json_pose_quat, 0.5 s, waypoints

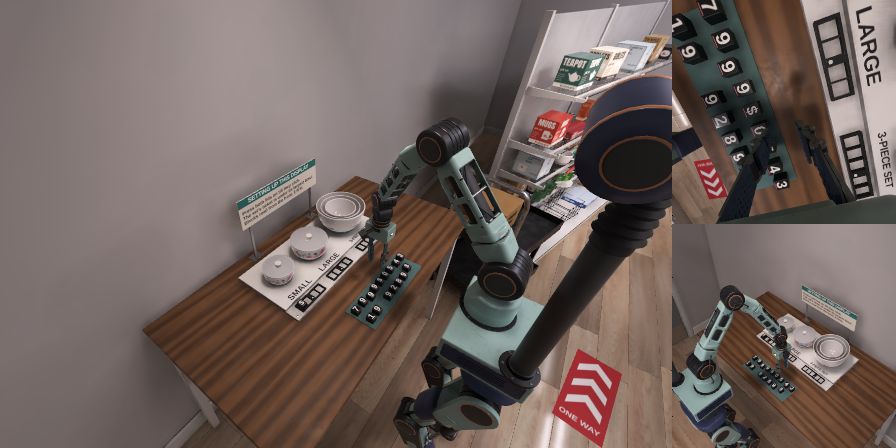R 440 -113 73, 0 0 -100, 100 -5 0, 41. Base. Camera 50 694 944, 46 -63 -62, -81 -59 1
{"arm": {"position": [0.440, -0.113, 0.073], "rotation": [0.001, -0.726, -0.688, -0.001], "gripper": 0.041}, "base": [0.000, 0.000, 0.000]}

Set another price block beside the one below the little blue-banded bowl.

{"arm": {"position": [0.393, -0.235, 0.068], "rotation": [0.002, -0.733, -0.680, 0.002]}}
